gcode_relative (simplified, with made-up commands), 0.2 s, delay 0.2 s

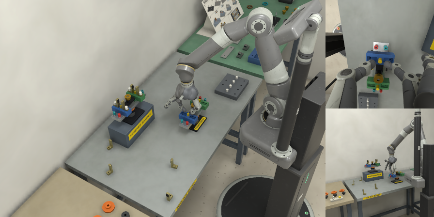R 460 182 153, -2 -1 -100, 98 21 -2, 22, tips 0 -24 175, 30 114 165, 0 22 178, -30 115 165. Base. Camera -455 1213 1494, 53 -49 -69, -72 -69 -6

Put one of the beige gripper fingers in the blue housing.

G91 G1 X-14.3 Y32.8 Z3.8 A0.1 B-0.2 C11.3 S25.0
M100 (index) 0.0 2.8 -2.3
